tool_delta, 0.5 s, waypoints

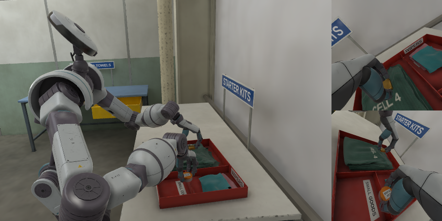R 73 629 985, 1 100 0, 60 -1 80, 46, tips 23 24 153, 30 91 154, 6 90 154. L 128 608 1256, 1 100 -1, -99 1 -11, 35, tips 21 -28 153, 29 -84 154, 6 -84 156. Base. Camera 1539, -1 29 96, 100 4 0

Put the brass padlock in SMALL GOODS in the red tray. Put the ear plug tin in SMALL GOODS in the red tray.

R535455540500500502485t499510499i500495500m500497499 L503556499499500520485t501485497i501508498m500506498 B500500500
